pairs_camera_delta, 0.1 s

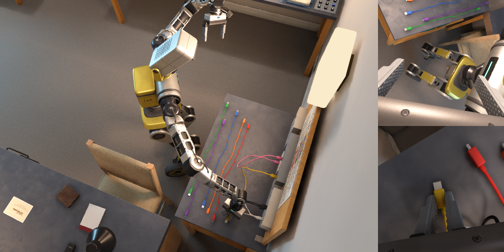R 217 493 1751, -19 68 71, -78 -54 32, 14. L 130 -470 1717, -5 86 51, -80 27 -53, 110. Base. Camera 1823, -8 -43 -90

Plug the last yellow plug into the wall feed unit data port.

R: position x=-1 y=-1 z=-3 rotation rx=+0.2 ry=-0.2 rz=-0.2 grip=-14 | base forward=+0 left=+0 turn_left=+0.0
